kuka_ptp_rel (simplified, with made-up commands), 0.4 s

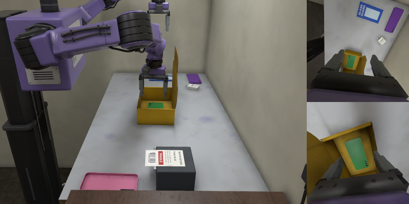R joints 104 15 68 101 -54 -84 28, 427 9 110, -2 -1 -100, -97 23 1, 90. L joints 129 61 71 102 -23 -128 -6, 471 303 335, 0 0 -100, 100 -1 0, 80. Torso joints 753. Base. Camera 347 -992 548, 7 90 -43, 100 -8 1

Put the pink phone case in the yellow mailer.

R: PTP_REL {A1 5.68, A2 12.88, A3 -6.28, A4 13.07, A5 0.12, A6 1.80, A7 13.24}
R: GRIP(86.8)
L: PTP_REL {A1 -0.21, A2 0.19, A3 0.03, A4 0.14, A5 -0.30, A6 0.21, A7 -0.18}
SET_torso({t1 1.5})
